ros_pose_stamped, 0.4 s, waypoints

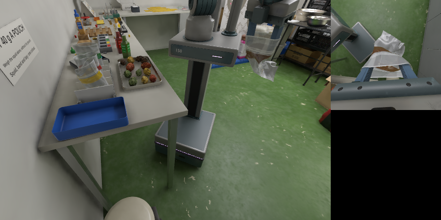R 364 266 1080, -22 14 -97, 59 81 -2, 63. Base. Camera 938 191 1236, -69 -30 -66, -40 92 0
pose: {position: {x: 0.3641, y: 0.2661, z: 1.0804}, orientation: {x: -0.306, y: -0.943, z: -0.032, w: 0.124}}
gripper: {position: 0.0628}
base: {forward: 0.0000, left: 0.0000, turn_left: 0.000}

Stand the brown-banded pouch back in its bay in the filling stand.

pose: {position: {x: 0.3902, y: 0.1735, z: 1.1063}, orientation: {x: -0.448, y: -0.891, z: -0.018, w: 0.070}}
gripper: {position: 0.0637}
